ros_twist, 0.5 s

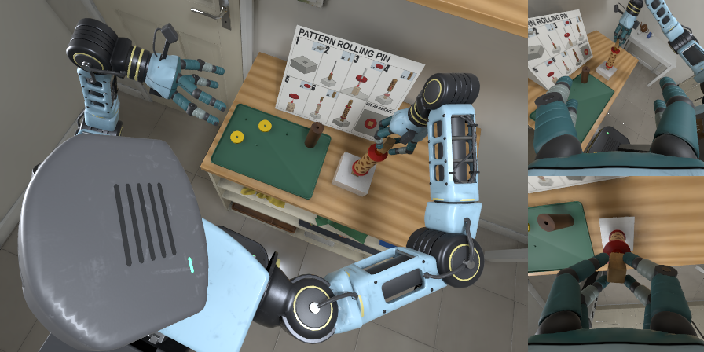R 527 -331 279, 0 2 -100, -3 -100 -2, 17, tips 18 -16 131, 19 17 131, -19 17 131, -19 -17 131. L 373 85 429, 30 -84 -44, -80 -47 36, 112, tips 19 66 131, 19 -66 131, -19 -66 131, -19 66 131. Base. Camera 98 -128 894, 31 9 -95, 41 -91 4

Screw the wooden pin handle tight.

right_twist: {linear: {x: 0.001, y: 0.000, z: 0.001}, angular: {x: 0.00, y: -0.03, z: 2.02}}
right_gripper: {position: 0.017}
right_thumb: {thumb_x: 0.000, thumb_y: 0.000, thumb_z: 0.000}
right_index: {index_x: 0.000, index_y: 0.000, index_z: 0.000}
right_middle: {middle_x: 0.000, middle_y: 0.000, middle_z: 0.000}
right_ring: {ring_x: 0.000, ring_y: 0.000, ring_z: 0.000}
left_twist: {linear: {x: 0.000, y: 0.000, z: 0.000}, angular: {x: 0.00, y: 0.00, z: 0.00}}
left_gripper: {position: 0.112}
left_thumb: {thumb_x: 0.000, thumb_y: 0.000, thumb_z: 0.000}
left_index: {index_x: 0.000, index_y: 0.000, index_z: 0.000}
left_middle: {middle_x: 0.000, middle_y: 0.000, middle_z: 0.000}
left_ring: {ring_x: 0.000, ring_y: 0.000, ring_z: 0.000}
cmd_vel: {linear: {x: 0.000, y: 0.000}, angular: {z: 0.000}}
